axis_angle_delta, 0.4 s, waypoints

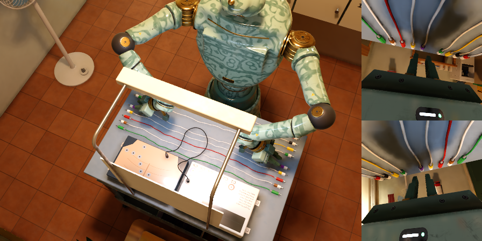R 449 -326 52, 1 -74 -67, 100 1 0, 19. L 445 338 52, -2 75 -66, -100 -2 1, 19. Base. Camera 989 226 1429, -36 -22 -91, -43 90 -5

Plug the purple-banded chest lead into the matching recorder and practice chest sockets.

right position: 0.0 -3.0 -2.7; rotation: -0.02 -0.99 -0.15 0.1
left position: -0.2 2.9 -2.9; rotation: -0.01 0.06 -1.00 0.5
base: 0.0 0.0 0.0
